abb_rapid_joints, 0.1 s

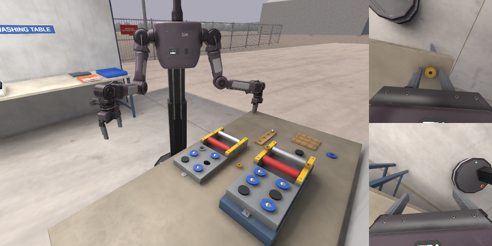R joints 14 8 17 91 13 -107 82, 490 -392 166, 0 0 -100, -93 38 0, 110. L joints 6 11 86 74 45 -83 90, 80 638 22, 1 0 -100, -66 75 0, 42. Torso joints 915. Base. Camera 1286 -141 619, -87 13 -48, 15 99 0
T_ROB_R: MoveAbsJ [13.8,8.1,16.8,90.9,12.9,-106.8,81.5], vmax, fine, tool0;
T_ROB_R: g_MoveTo 110.0;
T_ROB_L: MoveAbsJ [6.3,10.5,86.4,74.0,44.8,-82.7,90.4], vmax, fine, tool0;
T_ROB_L: g_MoveTo 41.9;
Set_torso [915.0];
Set_base [0.0,0.0,0.0];

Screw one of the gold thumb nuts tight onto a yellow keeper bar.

T_ROB_L: MoveAbsJ [7.0,10.6,87.2,72.8,44.2,-81.3,90.3], vmax, fine, tool0;
Set_base [0.2,0.0,0.0];
